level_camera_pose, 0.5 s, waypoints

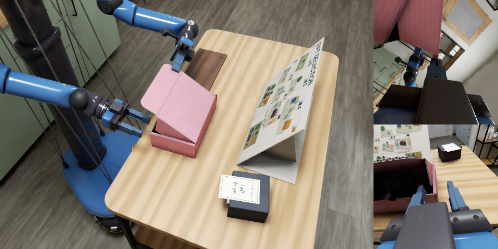R -161 773 629, 91 24 -33, -33 -5 -94, 51. L -56 711 835, -23 6 -97, 42 -89 -16, 2. Base. Camera 880, -2 77 63, 100 2 0
R460693407591524467467495406051 L486678459477506403542411484002 B500500500

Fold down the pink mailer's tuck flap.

R450687412583542465478466408051 L485680459479501402504400498003
